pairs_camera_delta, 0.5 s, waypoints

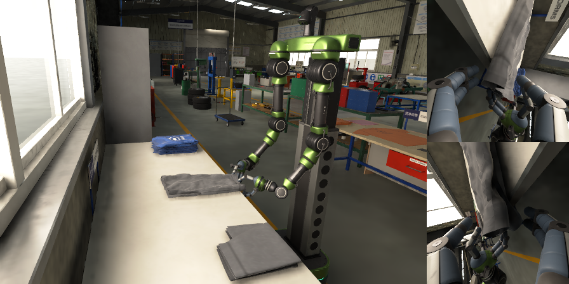R 138 232 1800, -44 59 -68, 16 79 59, 89, tips 0 -54 146, 12 52 147, -12 53 147. L 173 267 1695, -84 23 49, -32 -94 -11, 65, tips 0 42 146, 12 -40 147, -12 -41 147. Base. Camera 746, 3 -96 -28

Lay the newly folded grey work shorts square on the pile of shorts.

R: position x=-8 y=+1 z=-5 grip=-33 thumb thumb_x=+0 thumb_y=+14 thumb_z=-1 index index_x=+0 index_y=-11 index_z=-1 middle middle_x=+0 middle_y=-11 middle_z=-1 | L: position x=-6 y=+0 z=-1 grip=-2 thumb thumb_x=+0 thumb_y=+0 thumb_z=+0 index index_x=+0 index_y=+0 index_z=+0 middle middle_x=+0 middle_y=+0 middle_z=+0 | base forward=+0 left=+0 turn_left=+0.0
